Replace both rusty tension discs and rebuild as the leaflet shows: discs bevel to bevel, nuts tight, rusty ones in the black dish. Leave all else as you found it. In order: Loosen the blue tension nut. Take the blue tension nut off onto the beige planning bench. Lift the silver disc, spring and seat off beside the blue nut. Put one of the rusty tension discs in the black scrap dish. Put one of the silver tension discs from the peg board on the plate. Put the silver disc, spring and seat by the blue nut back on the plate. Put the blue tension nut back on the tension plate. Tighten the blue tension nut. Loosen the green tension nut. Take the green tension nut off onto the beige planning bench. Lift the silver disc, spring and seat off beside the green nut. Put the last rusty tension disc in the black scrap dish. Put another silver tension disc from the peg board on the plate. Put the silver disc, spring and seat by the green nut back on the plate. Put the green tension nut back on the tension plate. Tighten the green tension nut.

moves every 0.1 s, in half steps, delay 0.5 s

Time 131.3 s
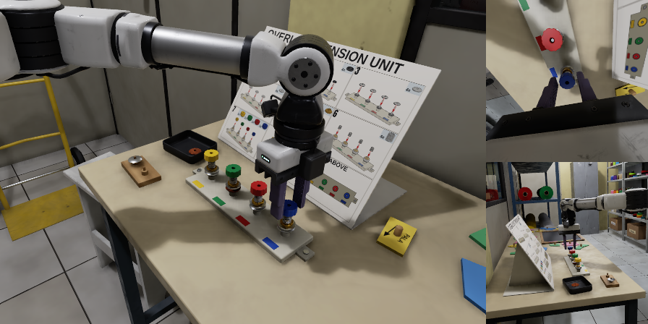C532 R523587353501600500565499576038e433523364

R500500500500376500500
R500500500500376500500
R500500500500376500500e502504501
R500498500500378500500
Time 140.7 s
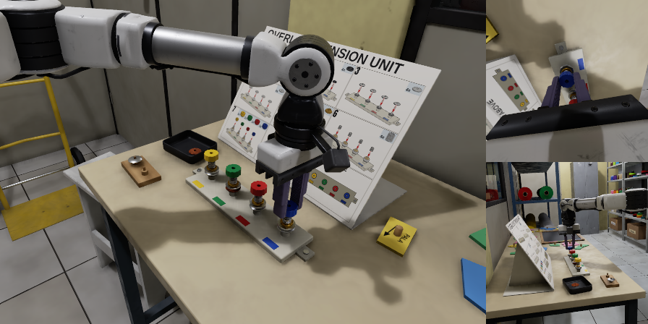C532 R523586353500600500411500454026e433524364

R497502500500618500500
R497502500500618500500
R497502500500618500500
R497502500499616502500
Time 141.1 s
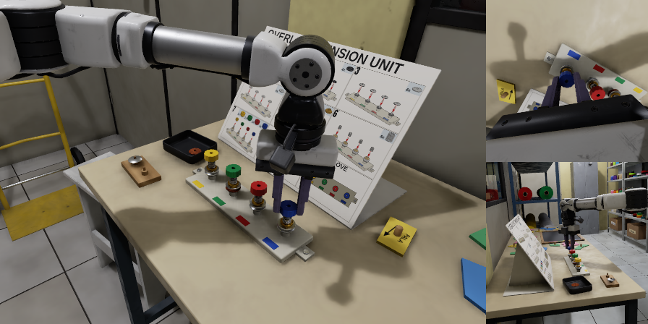C532 R523587353500600500406500534026e433523364

R497502500499616502500
R496502502499618502500
R496502502499618502500e498508503
R496502502499618502500
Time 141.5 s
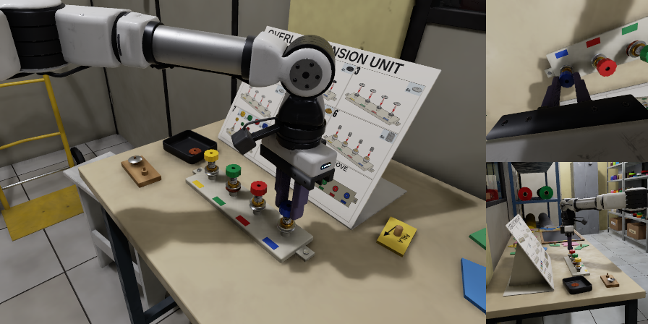C532 R523587353501600501461500592026e433523364

R496502502500614500500
R498502503500598500500
R498502503499578502500
R498502503499562502500
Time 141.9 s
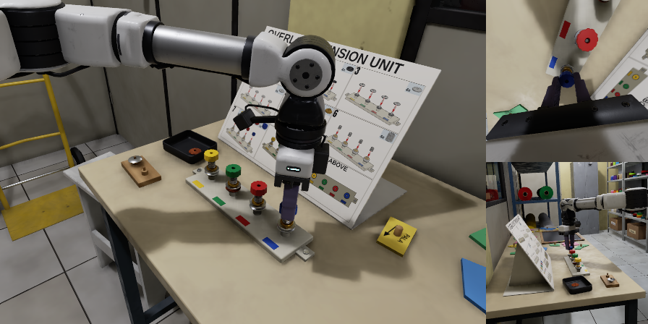C532 R523587353501600500541499591026e433523364

R498502503499556502500
R498502503499554502500
R498502503499554502500
R499502504499554502500
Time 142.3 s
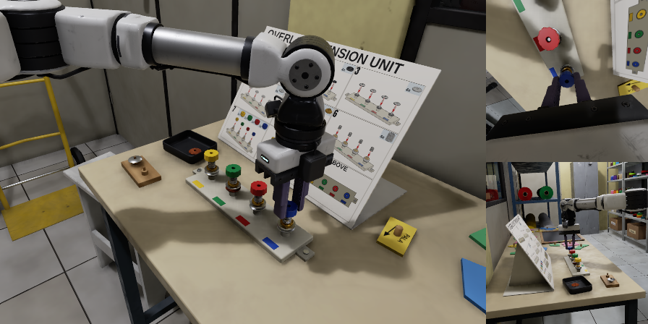C532 R523587352501600500590499544026e433524364

R499500504499556502500
R499500504500556500500
R499500504500554500500
R499500504500554500500
